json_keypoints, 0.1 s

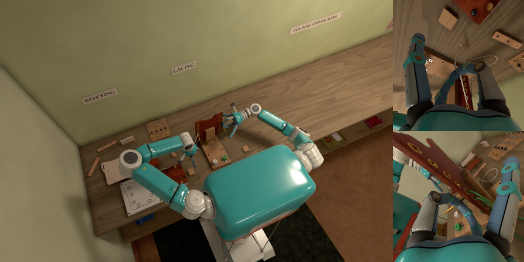R 460 -72 169, 0 99 -14, -1 -14 -99, 0, tips 0 -6 112, 90 0 114, 0 7 112, -89 0 114. L 384 160 141, 16 -14 -98, 17 98 -11, 0, tips 0 4 114, 76 0 122, 0 -6 114, -75 0 122. Base. Camera -244 330 1379, 51 -17 -84, -40 -92 -5
{"right": {"points": [459.4, -190.7, 186.2, 459.6, -70.6, 178.9, 459.5, -73.4, 159.1], "thumb": [0.0, -5.5, 111.9], "index": [89.5, 0.0, 113.9], "middle": [0.0, 6.7, 111.9], "ring": [-88.9, 0.0, 113.6]}, "left": {"points": [364.7, 176.6, 258.3, 385.3, 169.9, 139.9, 381.8, 150.3, 142.1], "thumb": [0.0, 4.0, 113.9], "index": [76.5, 0.0, 121.8], "middle": [0.0, -6.2, 114.5], "ring": [-75.5, 0.0, 122.0]}, "base": [0.0, 0.0, 0.000]}

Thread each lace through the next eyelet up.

{"right": {"points": [459.9, -191.1, 185.9, 460.1, -70.9, 178.6, 460.0, -73.8, 158.8], "thumb": [0.0, -3.4, 110.4], "index": [89.5, 0.0, 114.0], "middle": [0.0, 2.6, 109.6], "ring": [-89.0, 0.0, 113.6]}, "left": {"points": [350.1, 169.0, 239.4, 363.7, 170.9, 119.8, 360.0, 150.9, 120.8], "thumb": [0.0, -6.6, 105.1], "index": [75.7, 0.0, 122.2], "middle": [0.0, 9.5, 102.7], "ring": [-75.4, 0.0, 122.1]}, "base": [0.2, 0.0, 0.000]}
